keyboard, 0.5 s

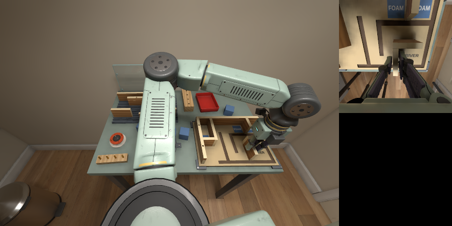R 326 480 247, 0 100 0, 100 0 1, 16. Base. Head -14 49. Camera 542, 0 75 66, 100 0 0

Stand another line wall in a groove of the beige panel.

> a1 r32 w1 q2
